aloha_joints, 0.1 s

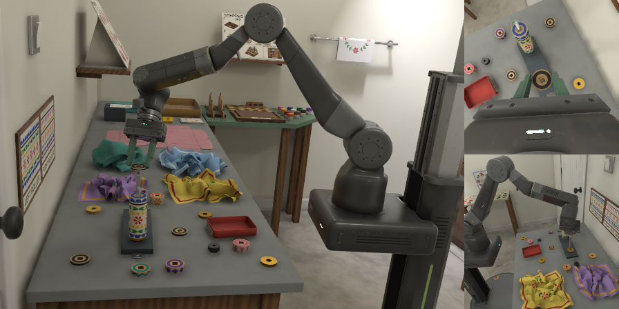R joints 9 53 58 35 70 80, 687 -33 178, 11 53 -84, 98 -21 0, 43. Torso joints 482. Base. Camera 530 1231 592, -8 -96 -28, -100 6 8
[0.160, 0.926, 1.021, 0.614, 1.229, 1.404, 0.39, 0.482, 0.000, 0.000, 0.000]

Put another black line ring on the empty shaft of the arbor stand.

[0.160, 0.950, 1.030, 0.622, 1.199, 1.387, 0.30, 0.482, 0.000, 0.000, 0.000]
